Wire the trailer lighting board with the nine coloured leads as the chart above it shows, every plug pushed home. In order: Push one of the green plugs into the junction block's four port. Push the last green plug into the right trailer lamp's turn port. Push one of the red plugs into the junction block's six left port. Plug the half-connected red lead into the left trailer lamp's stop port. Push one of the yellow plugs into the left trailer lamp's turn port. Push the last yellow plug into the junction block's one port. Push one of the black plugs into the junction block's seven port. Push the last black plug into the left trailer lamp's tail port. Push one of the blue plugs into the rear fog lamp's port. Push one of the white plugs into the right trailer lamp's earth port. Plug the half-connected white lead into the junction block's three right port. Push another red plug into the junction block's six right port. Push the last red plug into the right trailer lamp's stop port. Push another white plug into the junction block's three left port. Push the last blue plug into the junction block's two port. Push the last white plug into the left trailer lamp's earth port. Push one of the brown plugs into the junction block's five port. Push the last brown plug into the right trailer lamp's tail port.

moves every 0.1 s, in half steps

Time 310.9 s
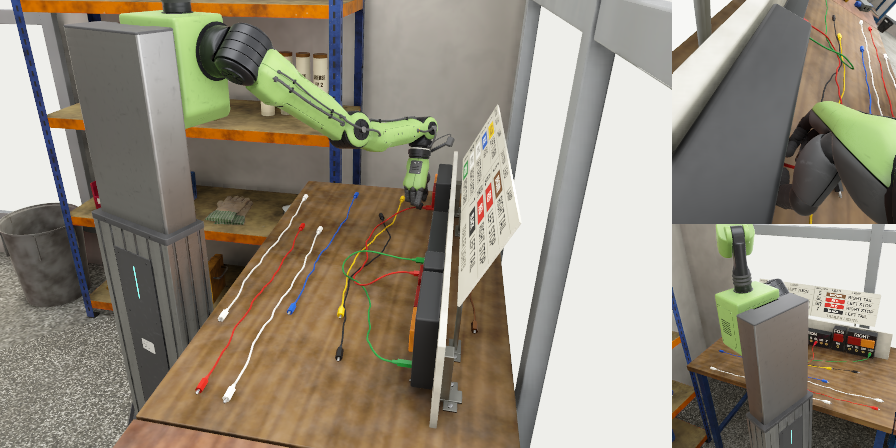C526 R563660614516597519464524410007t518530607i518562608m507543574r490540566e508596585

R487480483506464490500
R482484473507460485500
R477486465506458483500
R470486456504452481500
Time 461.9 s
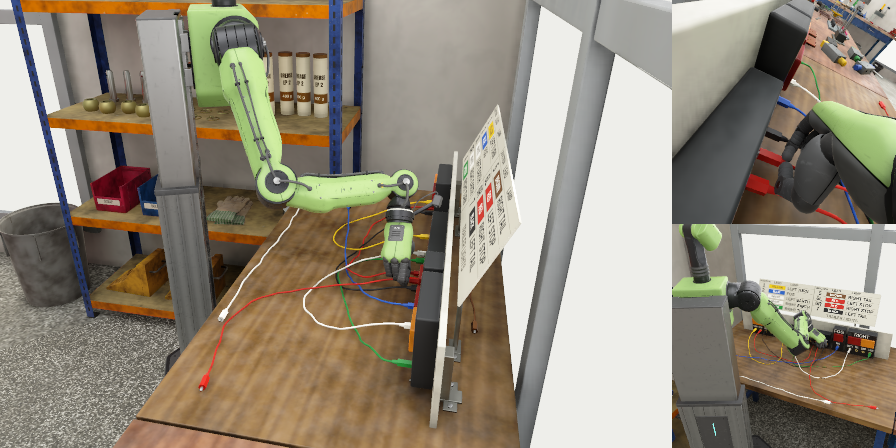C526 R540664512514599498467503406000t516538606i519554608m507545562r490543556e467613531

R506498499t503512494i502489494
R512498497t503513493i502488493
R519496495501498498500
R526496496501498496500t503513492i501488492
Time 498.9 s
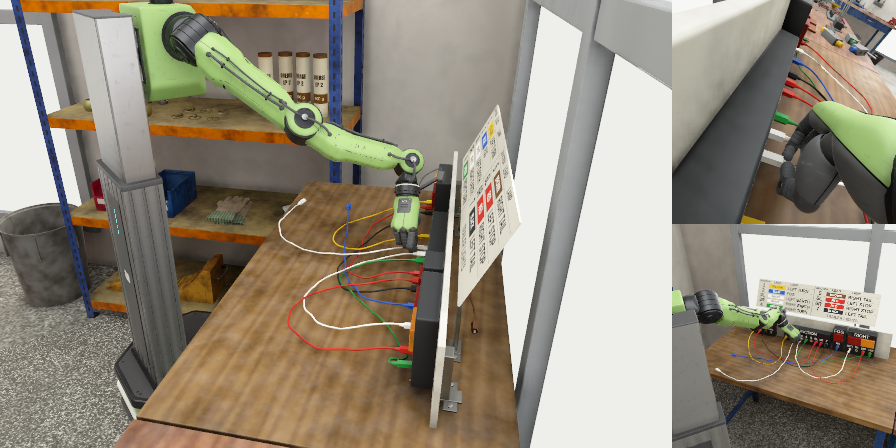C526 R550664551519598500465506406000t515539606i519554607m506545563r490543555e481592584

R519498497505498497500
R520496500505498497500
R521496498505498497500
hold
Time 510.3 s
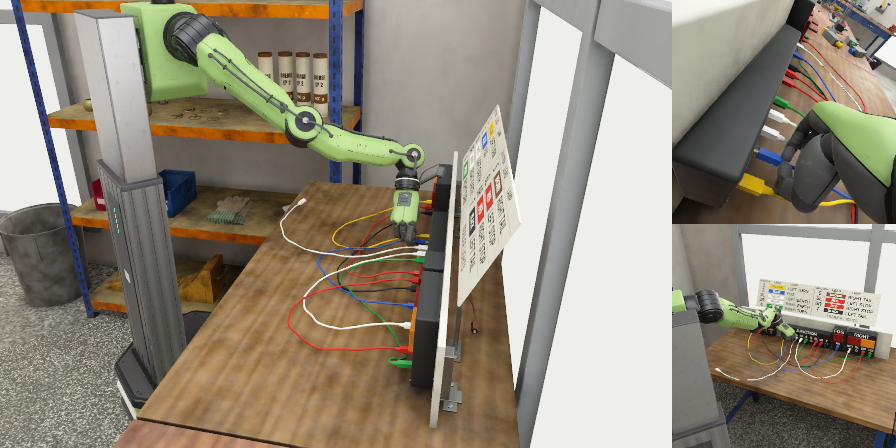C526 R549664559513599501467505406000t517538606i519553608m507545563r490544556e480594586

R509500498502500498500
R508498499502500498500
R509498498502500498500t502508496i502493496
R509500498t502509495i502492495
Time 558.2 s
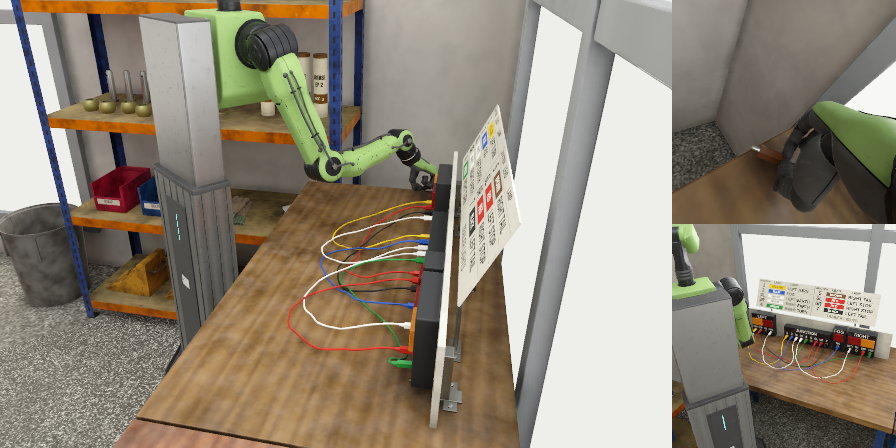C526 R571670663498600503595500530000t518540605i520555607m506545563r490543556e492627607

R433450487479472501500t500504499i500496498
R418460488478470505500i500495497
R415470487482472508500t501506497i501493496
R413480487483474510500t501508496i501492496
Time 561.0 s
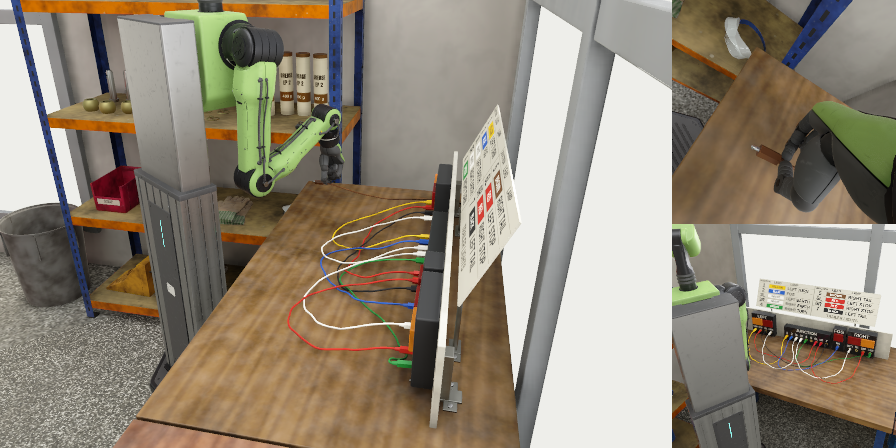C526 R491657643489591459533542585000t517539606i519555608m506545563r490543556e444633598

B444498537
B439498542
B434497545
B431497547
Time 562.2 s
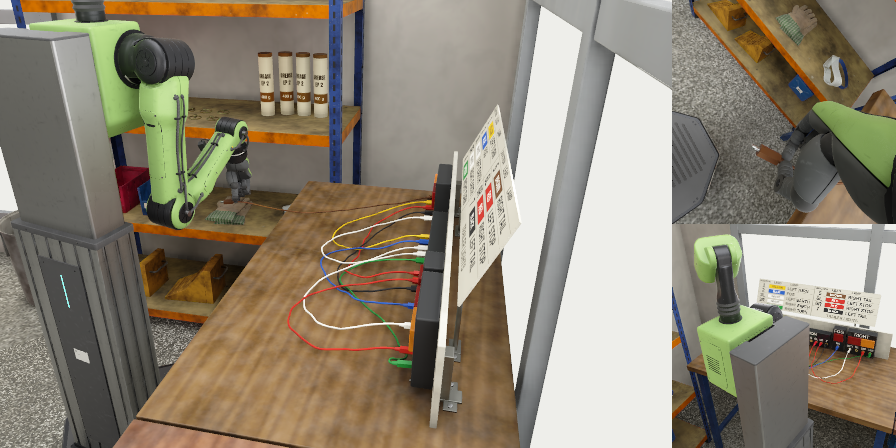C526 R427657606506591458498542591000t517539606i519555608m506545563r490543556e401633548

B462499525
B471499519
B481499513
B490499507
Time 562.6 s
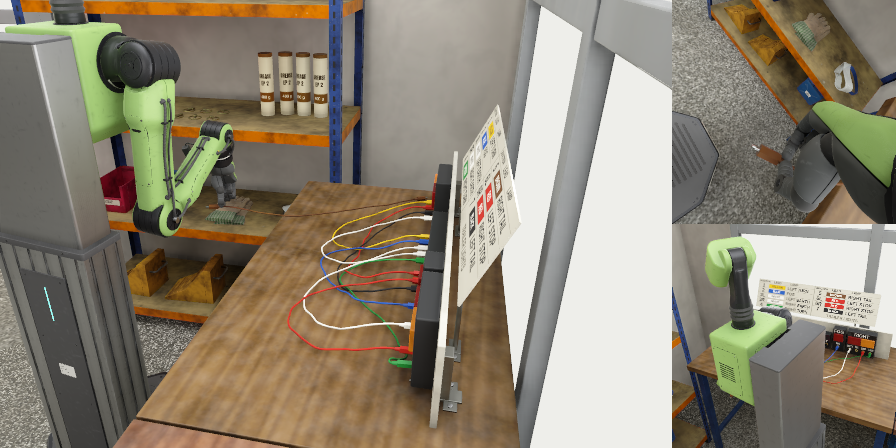C526 R420657599508591459494542591000t517539606i519555608m506545563r490543556e396633538

hold
hold
hold
hold
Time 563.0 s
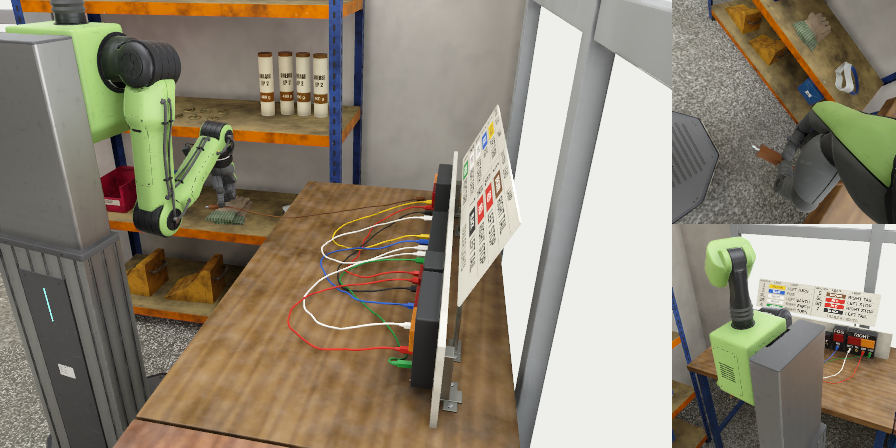C526 R420657599508591458494542591000t517539606i519555608m506545563r490543556e396633537

hold
hold
B500500500
hold
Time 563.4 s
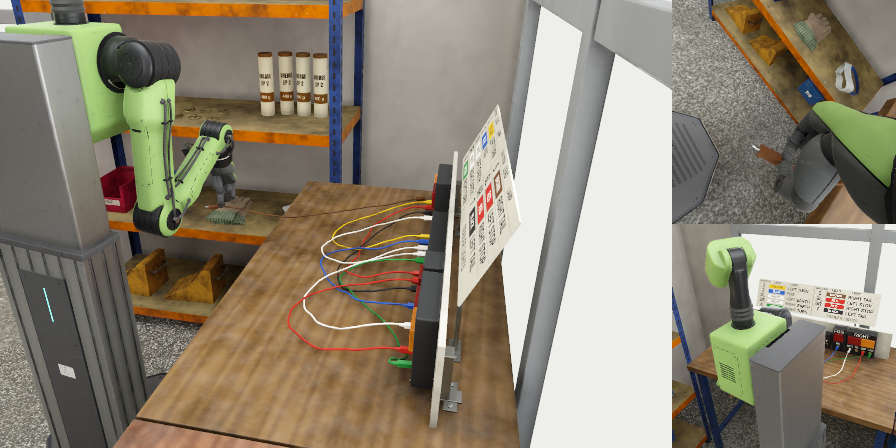C526 R420657599508591458494542591000t517539606i519555608m506545563r490543556e396633537

R503490503503506500500
R509474508507518498500
R525466521510532498500
R542470532511542497500
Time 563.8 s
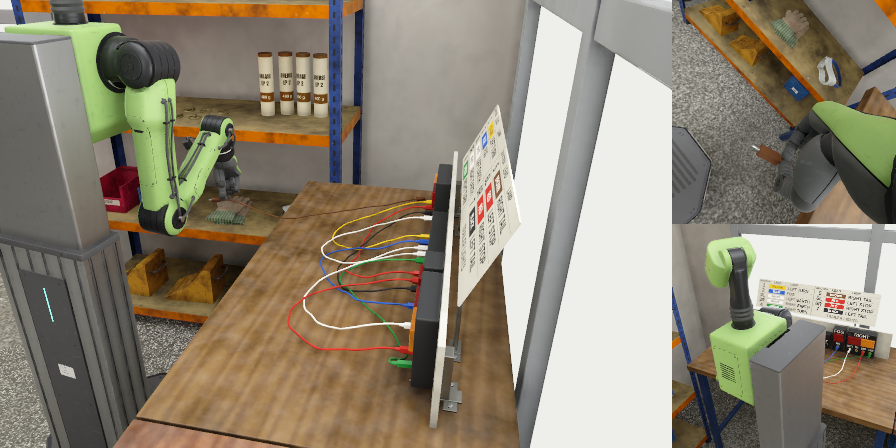C526 R423652602503593462509537592000t517539606i519555608m506545563r490543556e398634539

R542482532508542497500
R530494523506534500500
R514500511503520500500
hold
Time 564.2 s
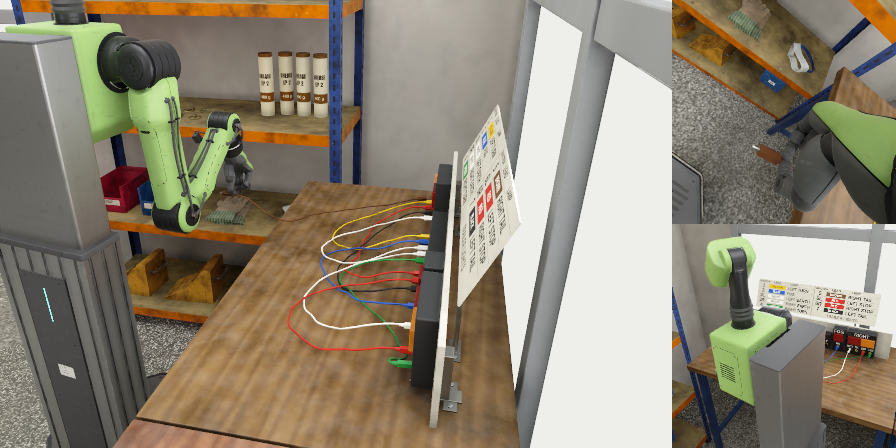C526 R428651607495594466529534590000t517539606i519555608m506545563r490543556e405634542

R500500500500502500500
hold
hold
B501500496
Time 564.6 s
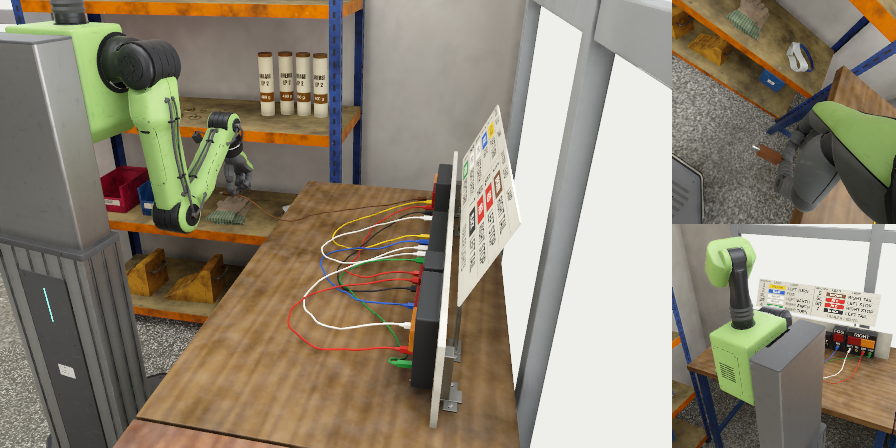C526 R428651607495594466529534589000t517539606i519555608m506545563r490543556e405634542

B505500485
B511500470
B516499456
R503502500 B520499446
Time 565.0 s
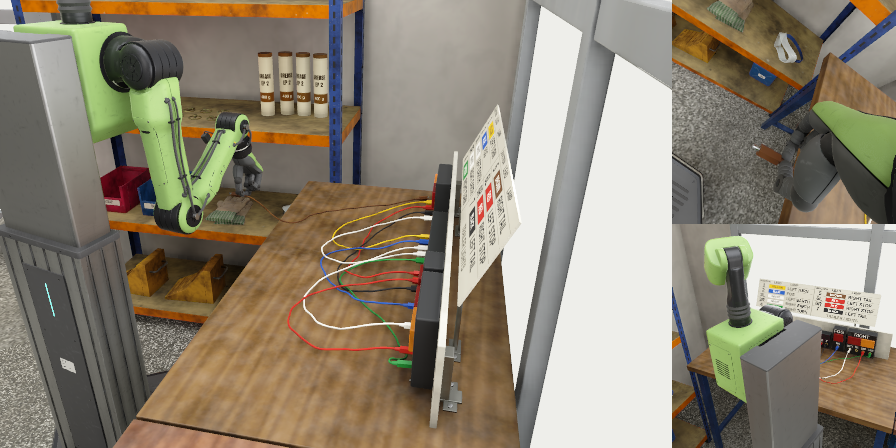C526 R437651603492594467538534586000t517539606i519555608m506545563r490543556e407634541

B523499438
B525499432
B525498428
B525498427
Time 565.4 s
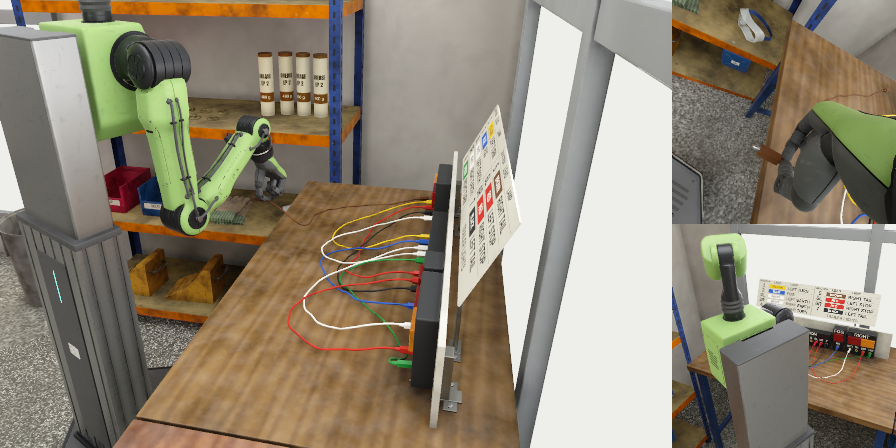C526 R453651594485594469555534576000t517539606i519555608m506545563r490543556e411634540

B524498431
B522499439
B518499448
B514499459
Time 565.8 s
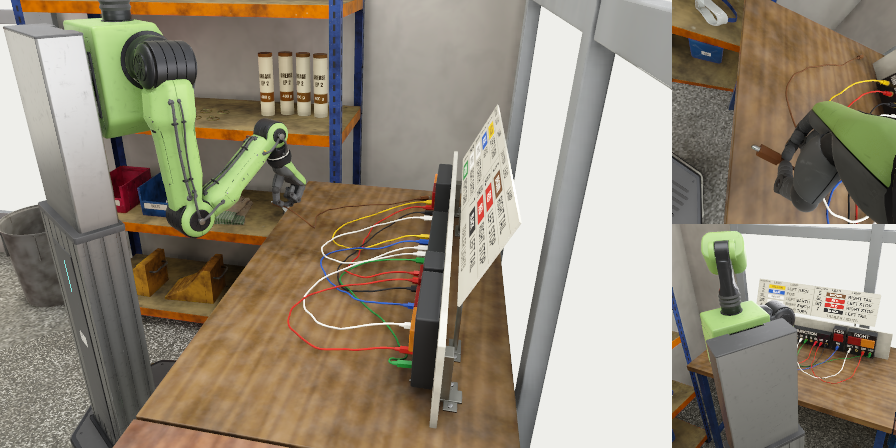C526 R465651585480594472567534566000t517539606i519555608m506545563r490543556e414634538

B509499472
R500498500 B504500487
R500498502
hold
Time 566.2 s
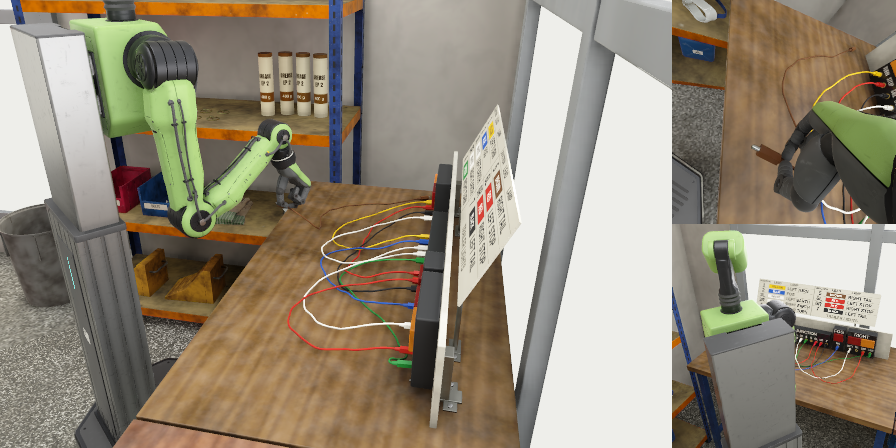C526 R467651583479594473569534564000t517539606i519555608m506545563r490543556e415634538

hold
hold
hold
R502498499502510500500 B500500500
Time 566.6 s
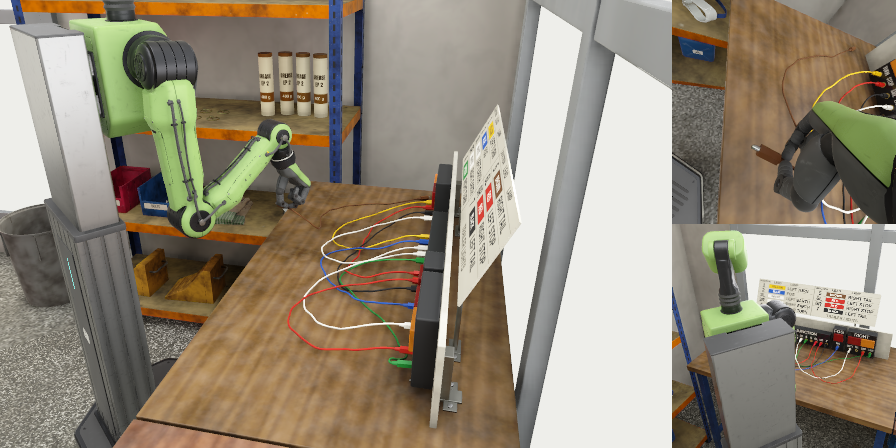C526 R467651583479594473570534563000t517539606i519555608m506545563r490543556e415634538

R504498493502522500500
R514498485502536500500
R525500475502548500500
R538502464500556498500
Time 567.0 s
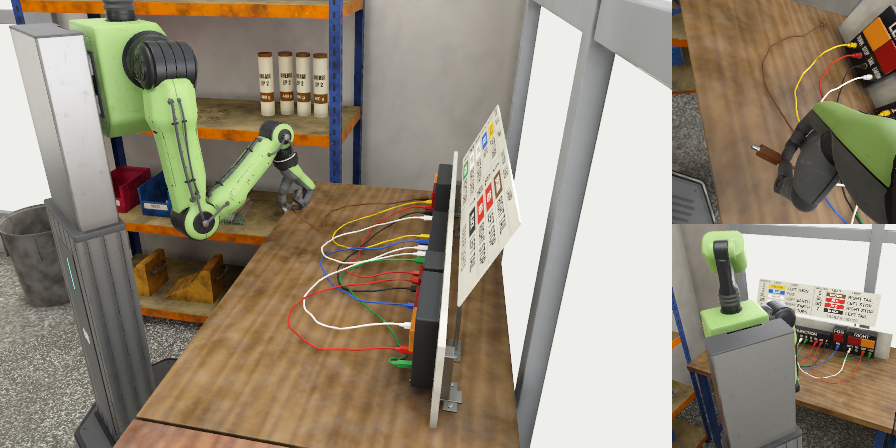C526 R471651580472594482585533541000t517539606i519555608m506545563r490543556e418633534

R546504456497556495500
R556504450495556495500
R562506447494558492500
R569506445492556490500
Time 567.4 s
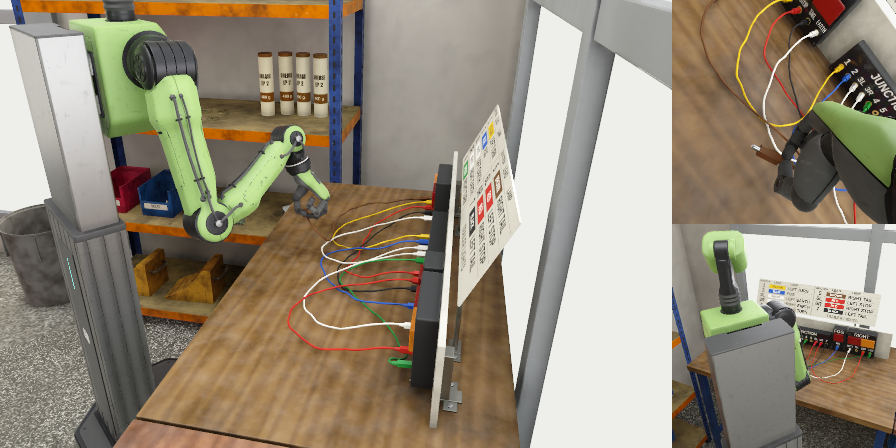C526 R482652570470595491595530501000t517539606i519555608m506545563r490543556e428631524

R572506442493556488500
R574506442493556488500
R574506442493556488500
R574506444495556486500
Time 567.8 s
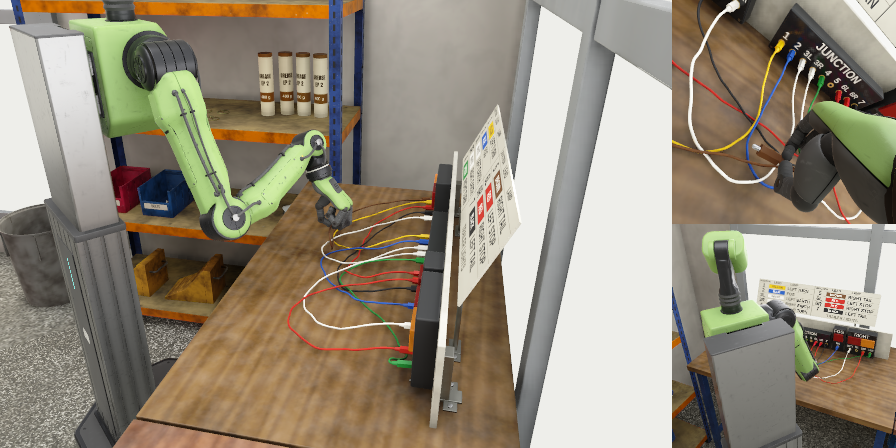C526 R498654558476597497590521461000t517539606i519555608m506545563r490543556e439626517

R574506444495556486500
R572506444495556486500
R569506445497556487500t501507496i501494496
R564506448497556487500t501508496i501493496
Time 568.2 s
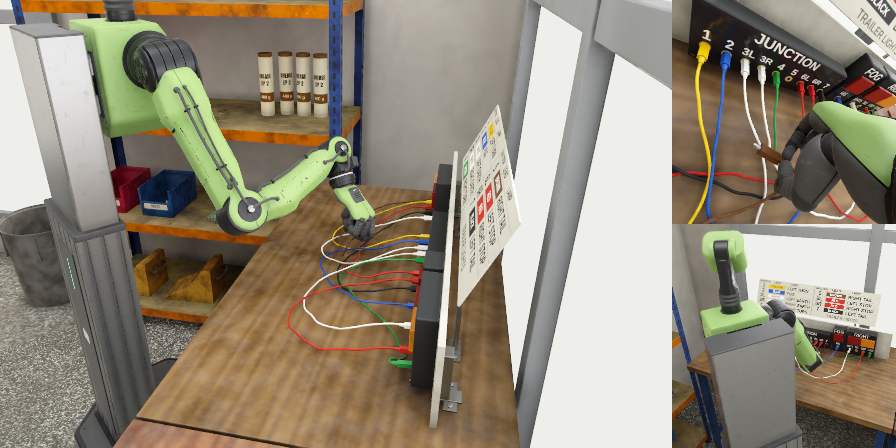C526 R514656547485599503568512427000t517540606i519555608m506545563r490543556e449621514

R562506449497556487500t502509495i502491495
R558510450499558487500t502510494i502490494
R553510453499558487500t502511494i502489493
R545512458499556489500t502512493i501488492
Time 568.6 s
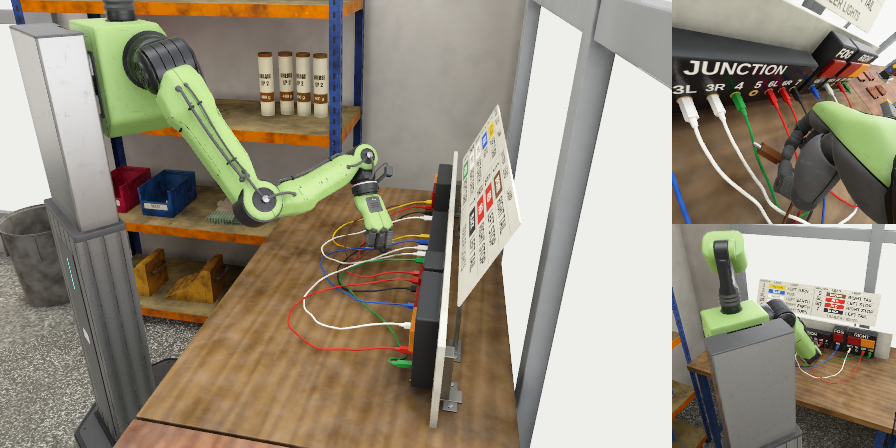C526 R526658537495600506532507406000t517540606i519555608m506545563r490543556e458617516

R538514462498556491500
R533516467498556493500
R528516472498556493500
R519518480497554495500
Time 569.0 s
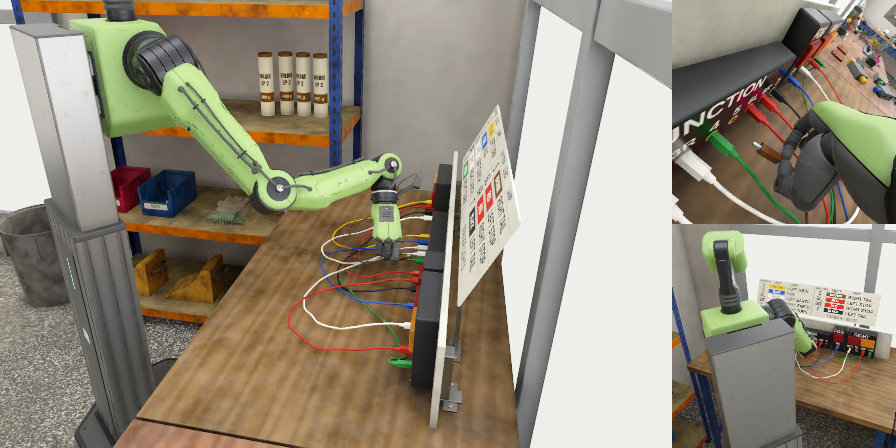C526 R533661531503600506492506401000t518540606i520555608m506545563r490543556e465613522

R511518488499550498500
R505514495498540500500
R502508499498528500500
R500504500498514500500t502511494i501490494
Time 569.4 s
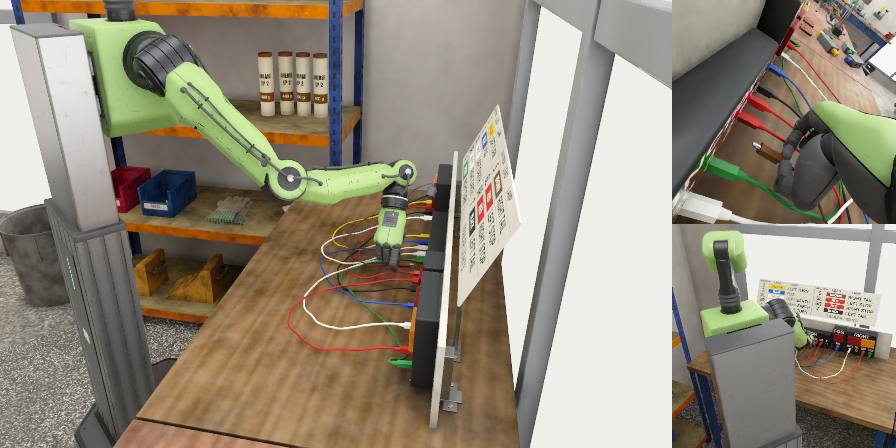C526 R535664530504600503466505406000t518540606i520555608m506545563r490543556e471609529

Rt501507496i500493496
Rt501505497i500494497
hold
R502498500t501506497
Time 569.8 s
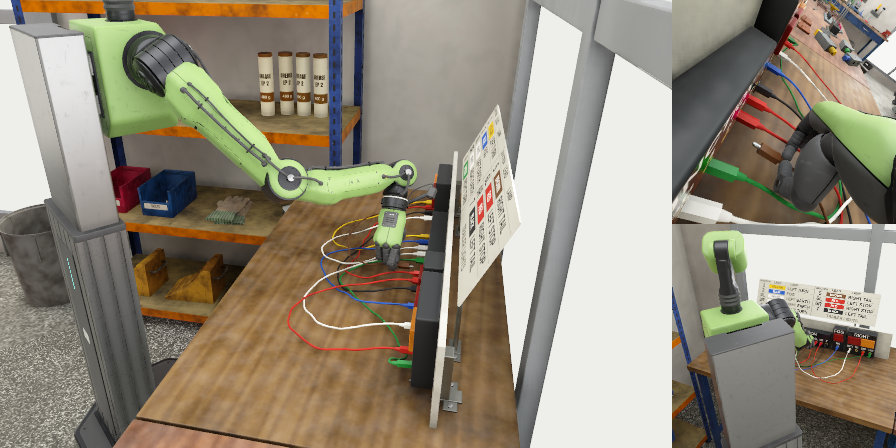C526 R534664530504600503466505406000t517539606i519555608m506545563r490543556e471609529

R513500497503496505500
R524500494506492510500
R529498493508490510500
R524498494508488510500
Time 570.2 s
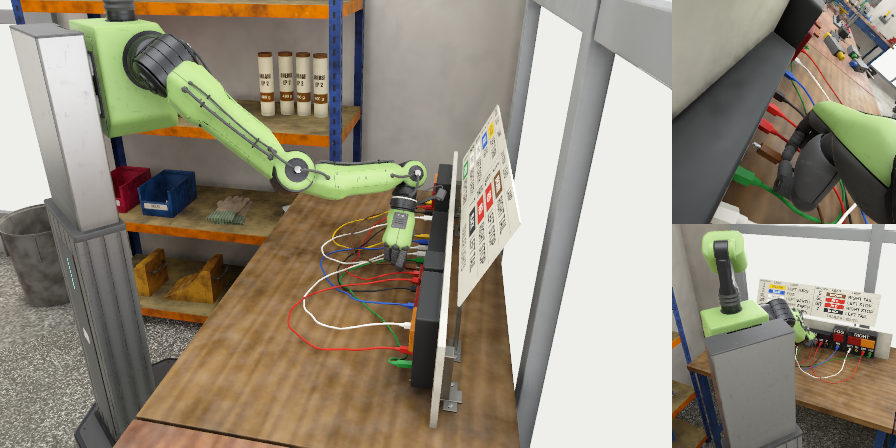C526 R539664529498600508471507405000t517539606i519555608m506545563r490543556e475605532

R517498496507492506500
R515498498504496501500i501494496
R516500496503498497500
R514500495501498494500t501508496i501493496
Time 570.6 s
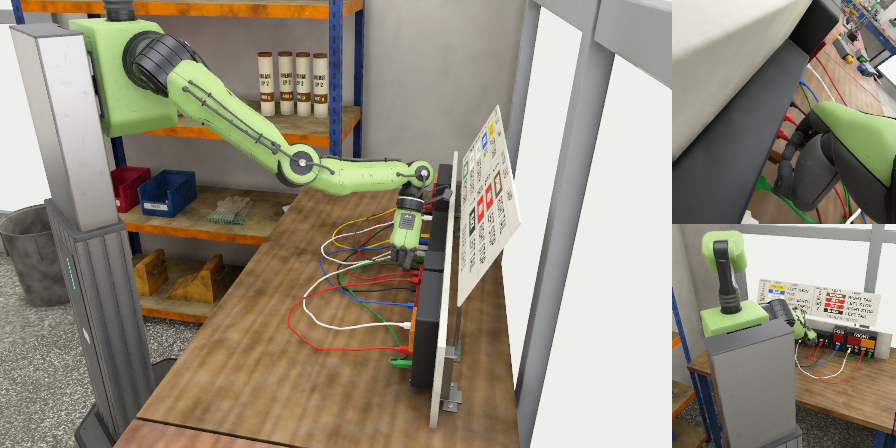C526 R542664528496599511473509404000t517539606i519555608m506545563r490543556e478601533

R509502496t502509495i502492495
R507500498t502510494i502490494
Rt502512493i502489493
Ri502488492
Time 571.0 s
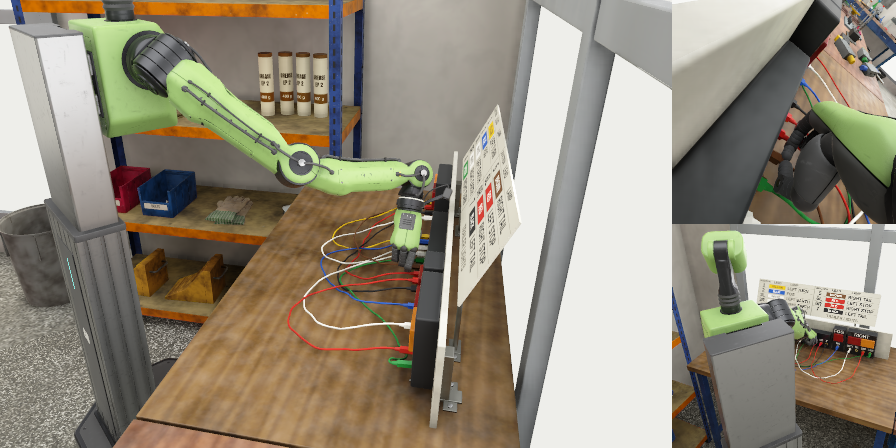C526 R542664528498599511474510404000t517540606i520554608m506545563r490543556e478601533

Rt503513492
R509502496502500500500
R511502497
R516500496504500501500
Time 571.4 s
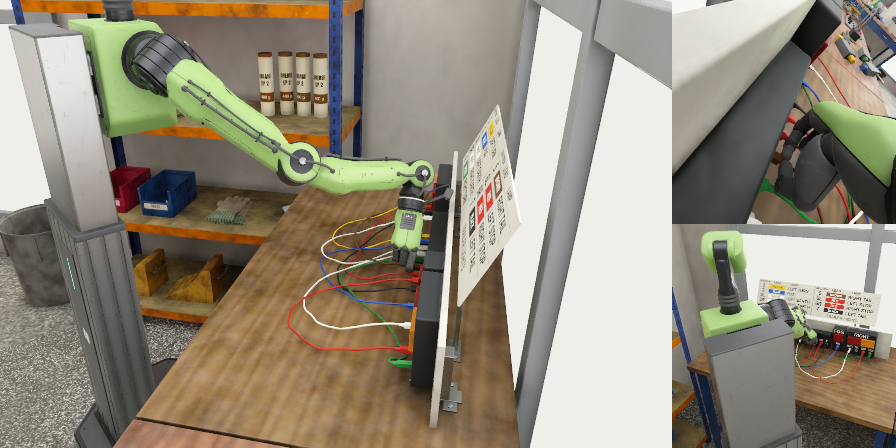C526 R543664528498599512474510404000t517540606i520554608m506545563r490543556e479601533

R518500494504500499500
R520500495
R518500494504500499500
R520500493
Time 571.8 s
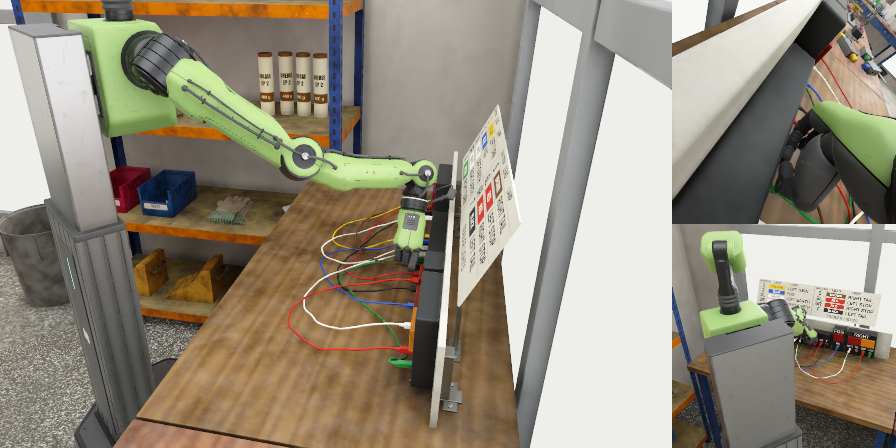C526 R544664528497599514473512404000t516540606i520554608m506545563r490543556e481598535

R522498493504500499500
hold
hold
hold
R512502495500498500500
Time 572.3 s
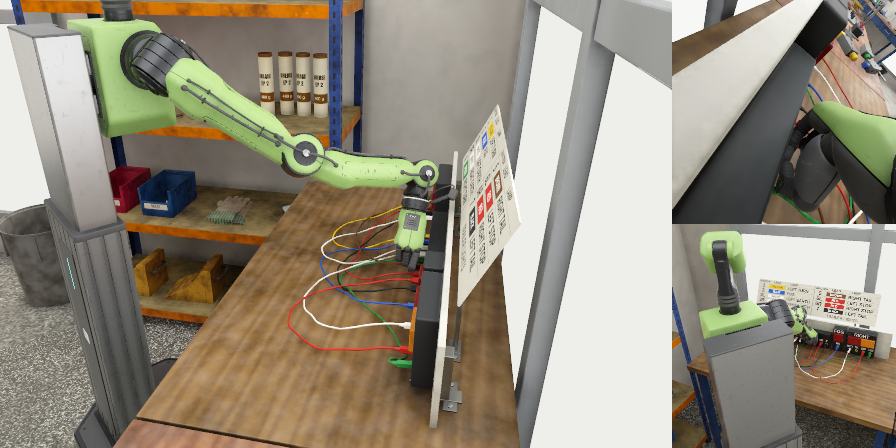C526 R544664528497599514472513405000t515540606i520554608m506545563r490543556e482597535

R503502497500498502500t504513493
R500504498t503509495i501492494m500500502r500499502
R499504498500500502500t502501498i499500497m500499507r500497506
Rt502495500i499505499m500499507r500498506
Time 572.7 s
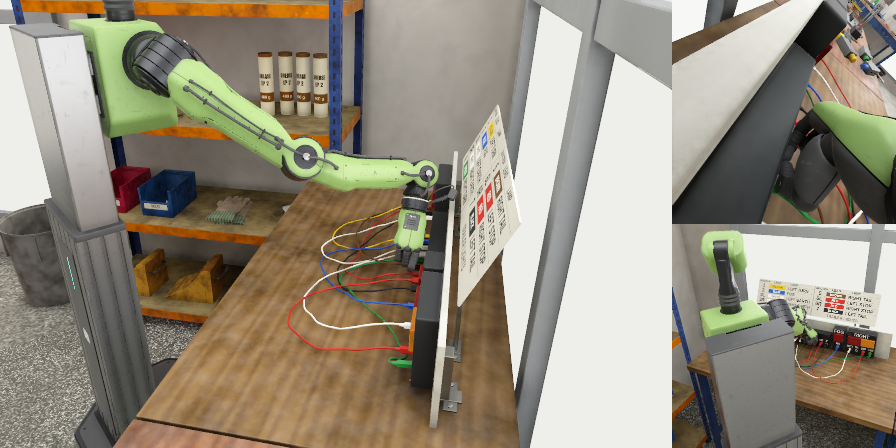C526 R544664528496599513473512405000t516539606i519555608m506544565r490542558e481598535

Rt502494500i499506500r500499506
Rt501494501i499506501m500500502r500499505
R500502498t500497501i499506502m500500502
R499500498t500497500i499509502m500500502
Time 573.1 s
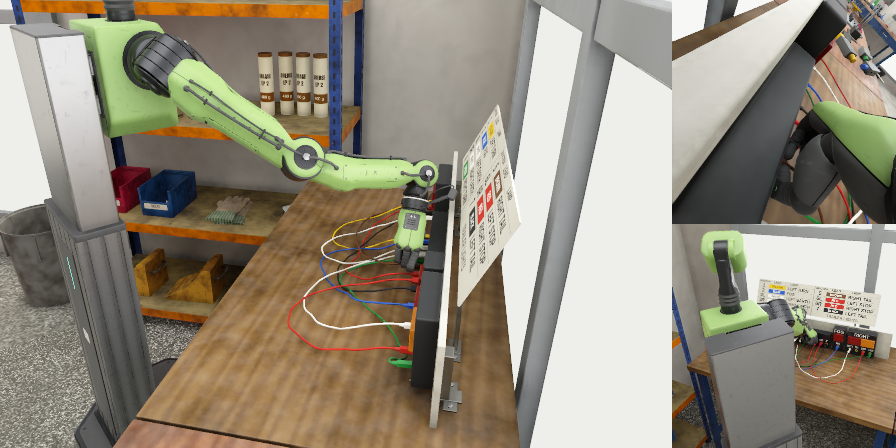C526 R544664528496599513473512404002t518533606i519557606m506543571r490540565e481598535

R496492499498498500500i499510502m500500502
R492484500495498495500i499509502m500500502
R487476503491494487500i499506501m500500502
R480470507490492481500i500498500m500500502
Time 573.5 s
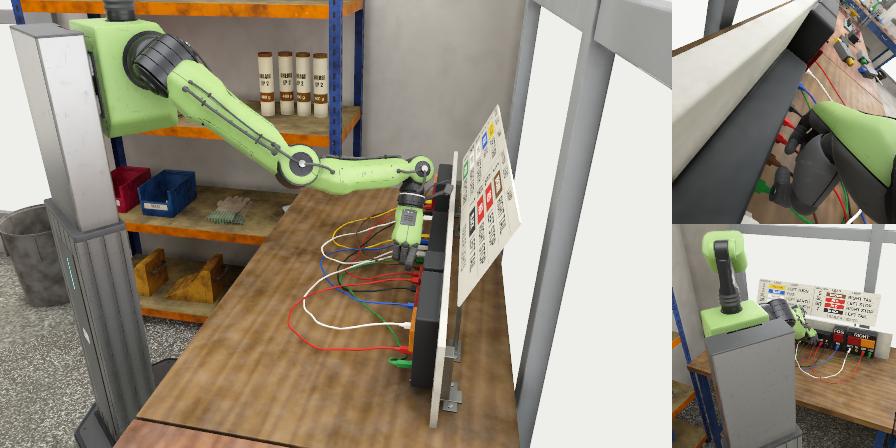C526 R543661528500600509475509404009t518531606i517567608m506543573r490540566e477603531

R471470509490488475500i500496499
R463474509493488469500
R454480511496488464500i500497500
R452482511499490463500
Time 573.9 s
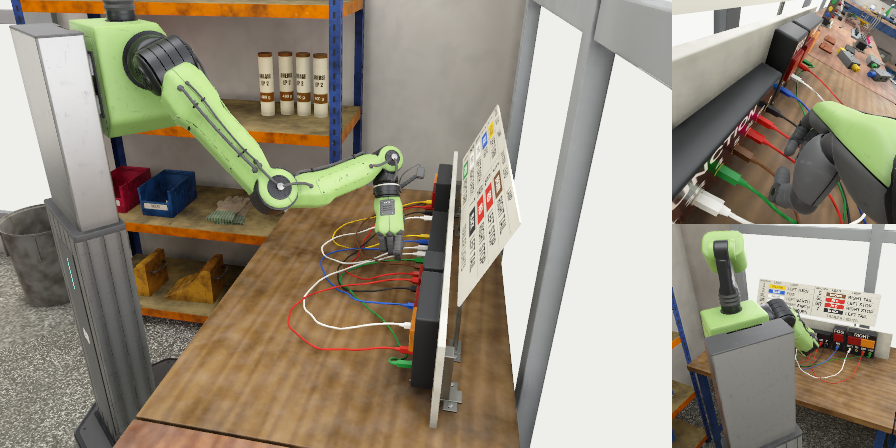C526 R536655530522598504485508401007t518531606i518564608m506543574r490540566e464612518

R461486509504496468500i500499500
R476492506506502475500
R488498505503504486500
hold
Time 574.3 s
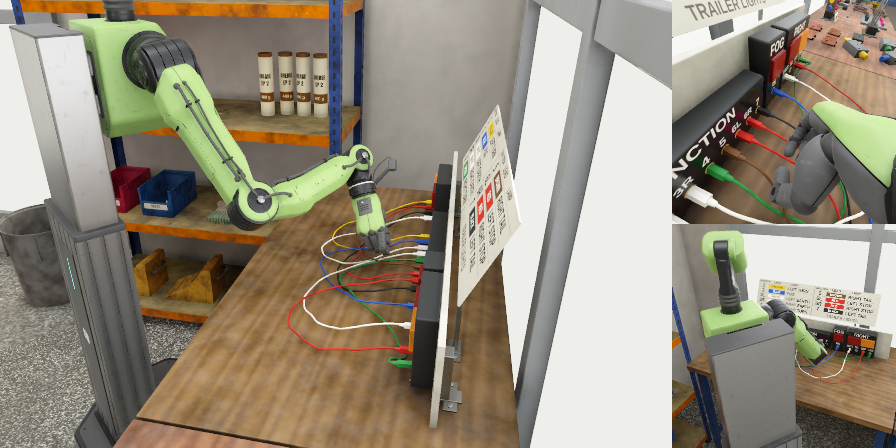C526 R531653531539592507488513402007t518531606i518563608m506543574r490540566e456615510

R500500502500500500500
hold
B501500501
B506500508
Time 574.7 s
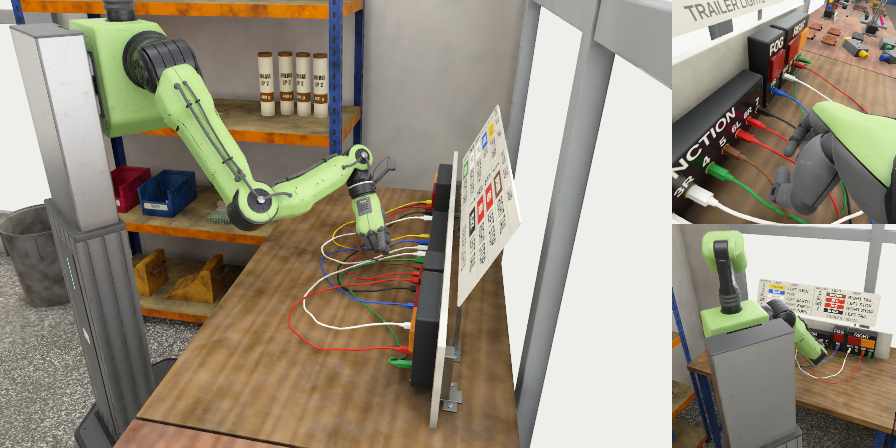C526 R531653531540592507488513402007t518531606i518563608m506543574r490540566e456615510

B515500521
B527501536
R506502508 B537502550
B546503561
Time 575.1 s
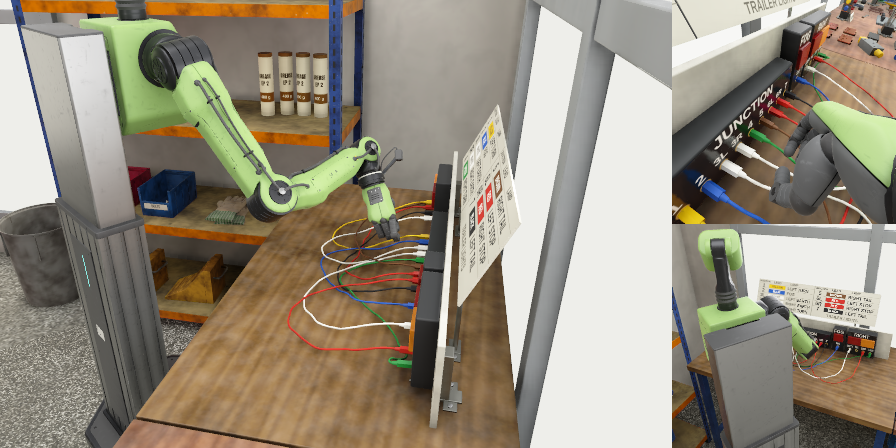C526 R540652553539592511497513401007t518531606i518563608m506543574r490540566e468615525

B552503568
B555504572
B556504574
B555504572
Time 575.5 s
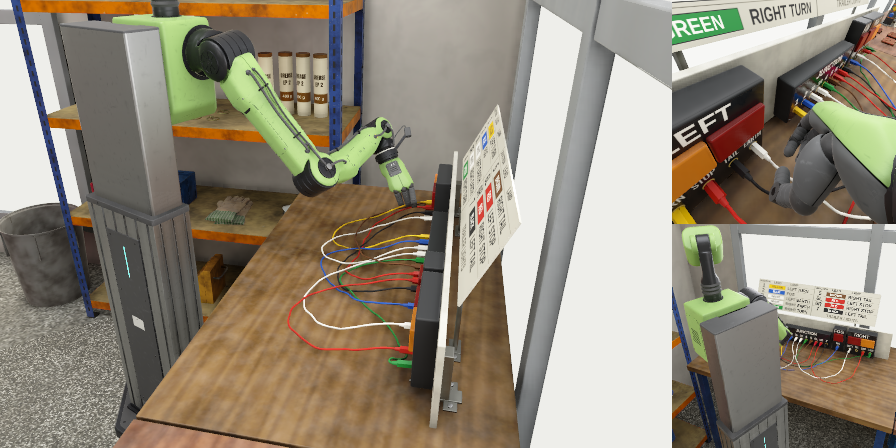C526 R555653605535592519518513403007t518531606i518563608m506543574r490540566e490615562

B551503566
R497498501 B545503558
B537502547
B527501534
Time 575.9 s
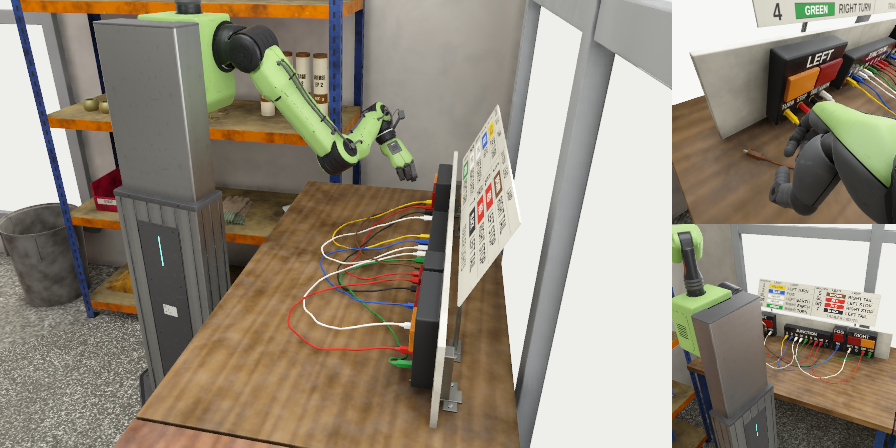C526 R558653651531592524535513407007t518531606i518563608m506543574r490540566e502615597

R498498496 B515501520
hold
R498498493
hold
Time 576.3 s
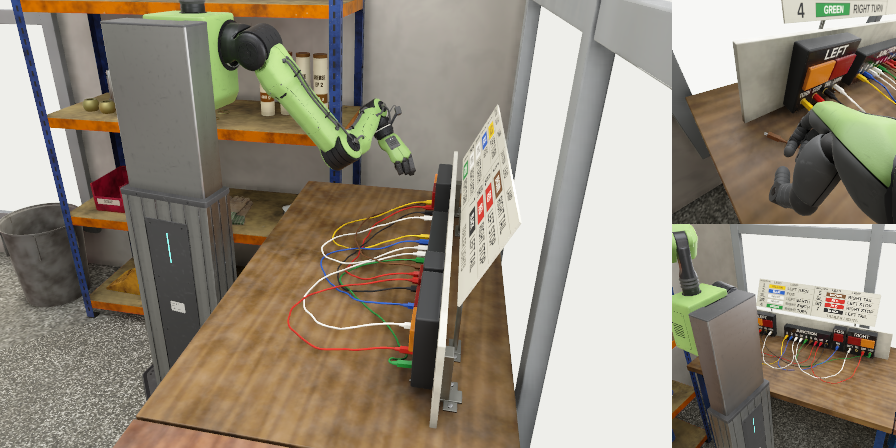C526 R558653659531592525538513408007t518531606i518563608m506543574r490540566e503615604

hold
hold
R507508490494502503500 B500500500
R514514474489506506500
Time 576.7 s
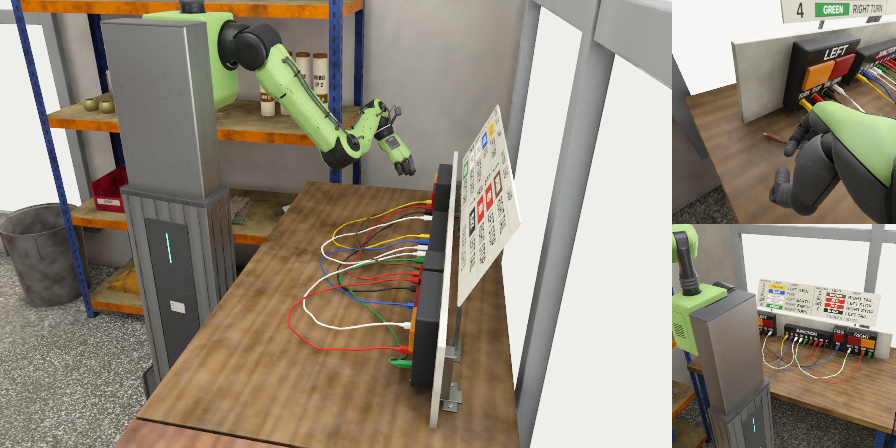C526 R558653658530592524538511408007t518531606i518563608m506543574r490540566e503615603

R523526458482508508500
R527534448480510509500
R528540444479510510500
R527540446482510510500
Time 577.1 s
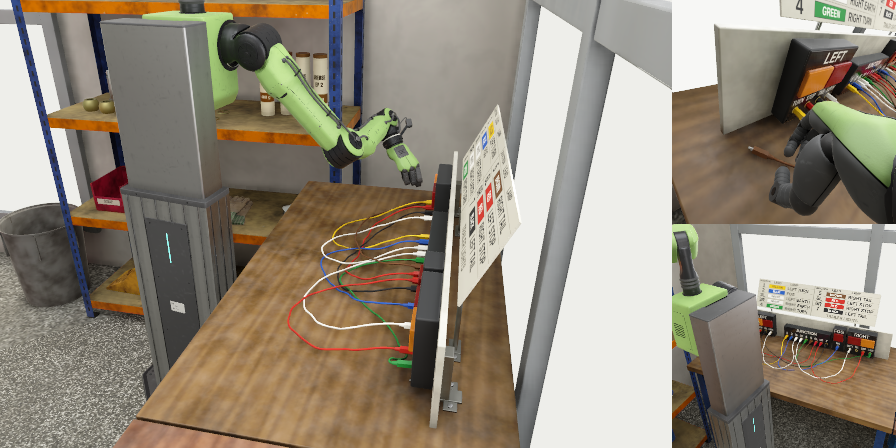C526 R563660647525596509531501405007t518531606i518563608m506543574r490540566e505614604

R520536458486508509500
R511530474492506509500
R503516489
R500504497
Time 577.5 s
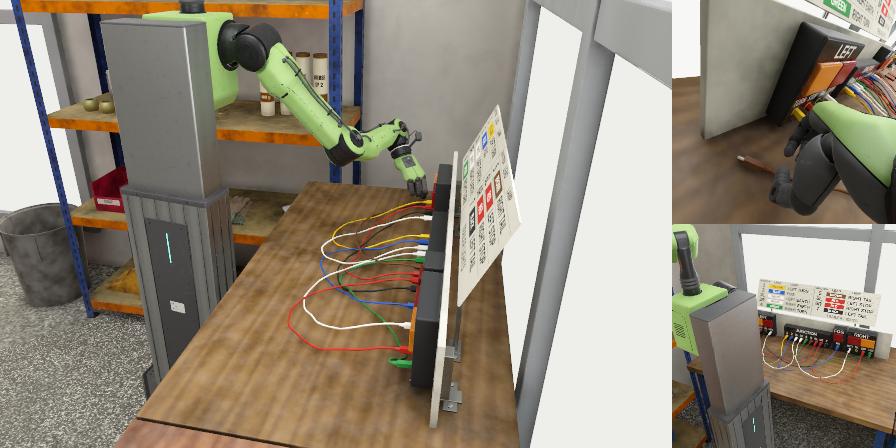C526 R566667641520598501527495404007t518531606i518563608m506543574r490540566e506613606

hold
hold
R507512504503500500500
R514524505504500501500
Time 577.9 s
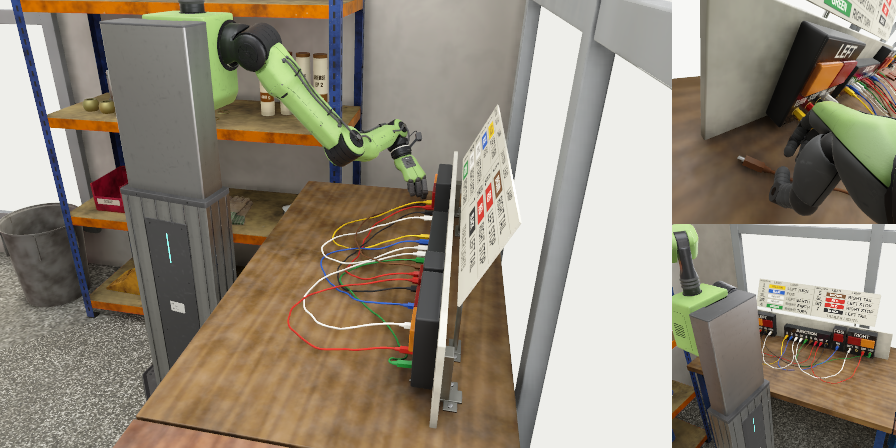C526 R566667641520598502527496404007t518531606i518563608m506543574r490540566e506613606

R516530507504500501500
R514528505504500501500
R509524503504500501500
R501520501
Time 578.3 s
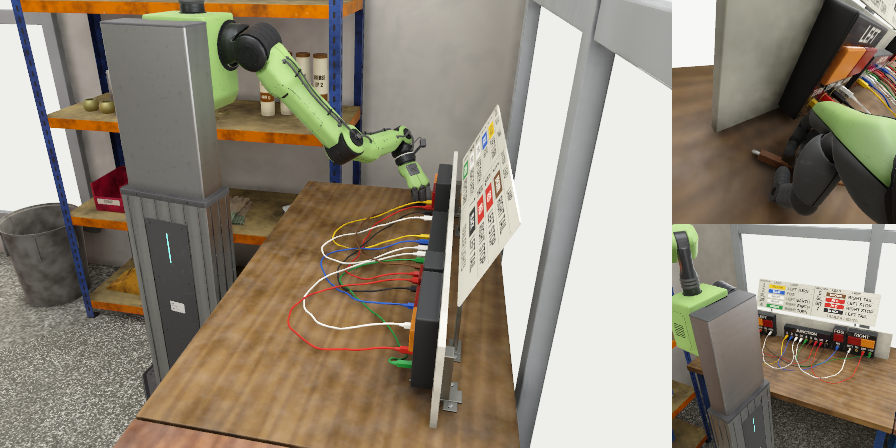C526 R569674642519598505527499404007t518531606i518563608m506543574r490540566e506613610

R499512501
hold
hold
Rt499504501i500496501
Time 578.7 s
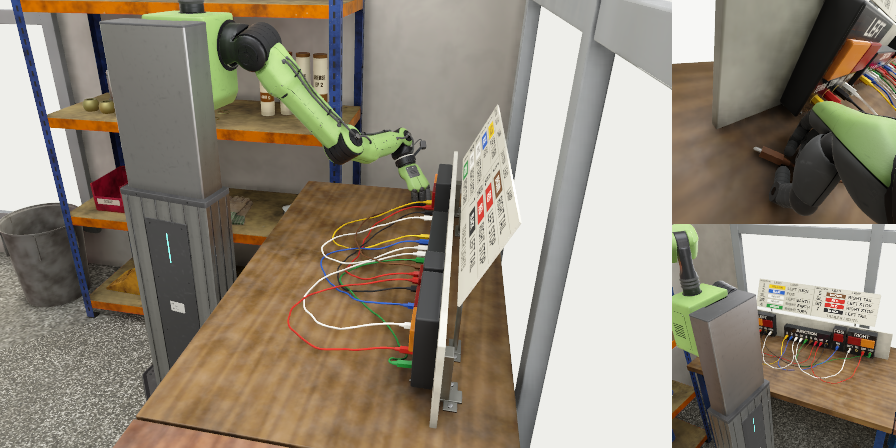C526 R569675642519598505527500404007t518531606i518563607m506543574r490540566e506613610

hold
Ri501496500
Rt500501499i500498499
Rt501506496i501494496m500500497r500501498
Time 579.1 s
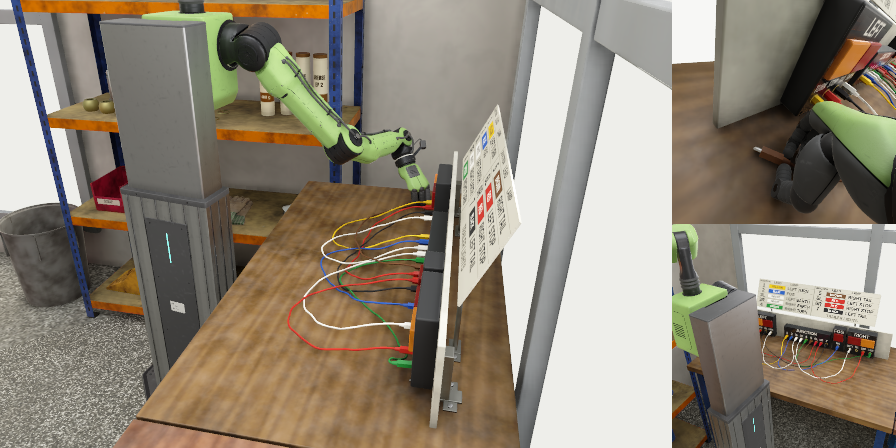C526 R569675643519598505527500404001t517535606i518559607m506543574r490540566e506614610

Rt502510494i502490494r500500497
Rt501510495i502490495m500500497
Rt501505499i501495499m500500497r500500497
Rt500502500i500498500m500500497r500500497
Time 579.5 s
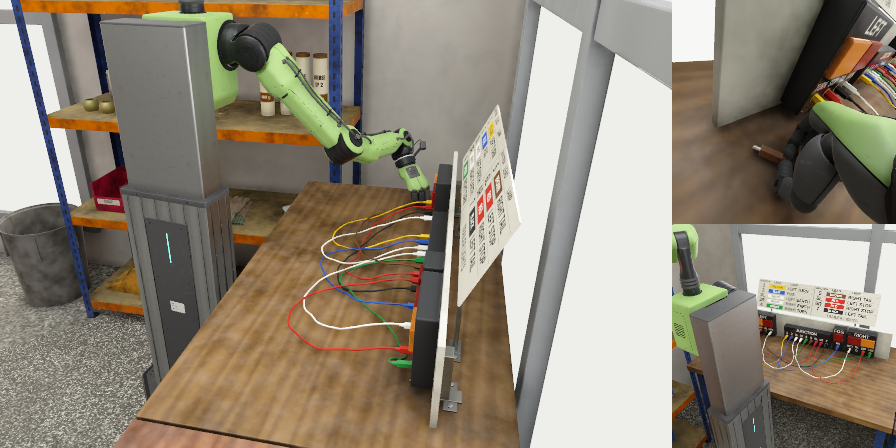C526 R569675642519598505527500404000t518538604i519555606m506543570r490540562e505614610

Rm500500497
Rt500503499i500497499m500500497r500500497
Rm500500497
Rt501505498i501495498m500500497r500501497
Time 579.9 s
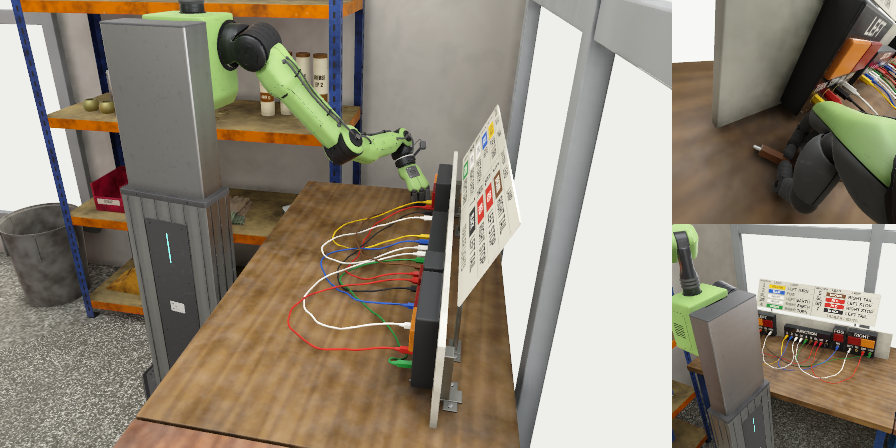C526 R569675642519598505527500404000t518538605i519556606m507543566r490540558e505614610

Rt501506498i501494498m500500497
R500502500t501508497i502493497m500501498
Rt501509496i502492496r500501499
Rt501510495i501490495m500501499
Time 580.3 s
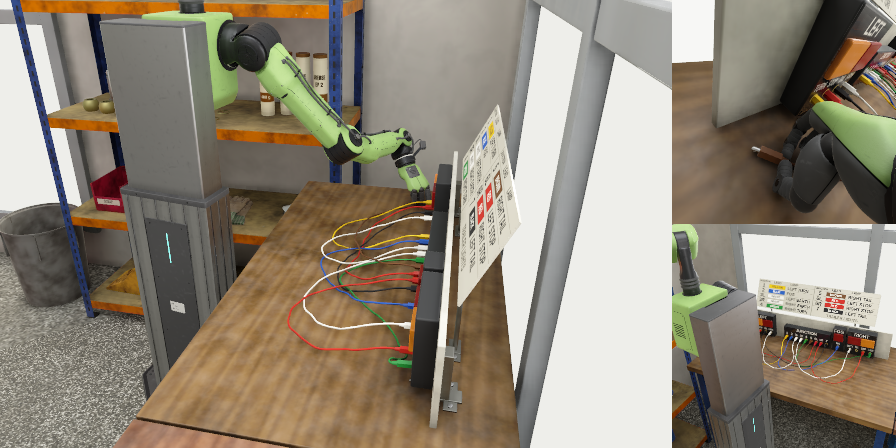C526 R569675642519598505527500404000t518539605i521555607m507544563r490542557e505614610

Rt501510494m500501499r500502499
R500500500
R499486501500498497500i502490495
R496466502498496496500t502509496i502491496
